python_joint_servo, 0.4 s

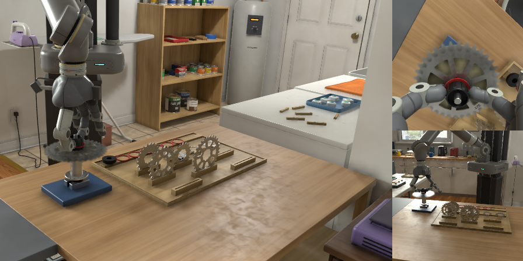R joints 22 52 35 80 -50 70 -156, 704 1 132, -2 1 -100, -91 41 2, 32, tips 0 -29 158, 30 107 171, 0 26 160, -30 106 171. Torso joints 786. Base. Camera 1738 -1 529, -91 27 -32, 26 96 7
arm.servo_j([0.380, 0.904, 0.607, 1.390, -0.874, 1.215, -2.724])
arm.gripper.move(0.032)
arm.move_thumb(0.000, -0.029, 0.158)
arm.move_index(0.030, 0.107, 0.171)
arm.move_middle(0.000, 0.026, 0.160)
arm.move_ring(-0.030, 0.106, 0.171)
torso.move(0.786)
base.move(0.000, 0.000, 0.000)

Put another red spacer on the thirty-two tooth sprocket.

arm.servo_j([0.379, 0.910, 0.606, 1.393, -0.874, 1.204, -2.717])
arm.gripper.move(0.017)
arm.move_thumb(0.000, -0.027, 0.157)
arm.move_index(0.030, 0.113, 0.167)
arm.move_middle(0.000, 0.023, 0.159)
arm.move_ring(-0.030, 0.112, 0.167)
